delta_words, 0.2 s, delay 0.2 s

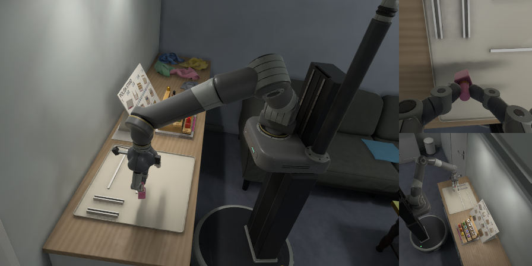R -112 760 734, 0 100 4, 18 -4 98, 9, tips 0 -19 175, 30 108 170, 0 14 177, -30 110 169. Base. Camera 1687, 8 57 82, 99 -13 0

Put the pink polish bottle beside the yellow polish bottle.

R right 25 up 18 away 106 cw 2 close 9t500513495i500499500m500481491r500497501 B500500500
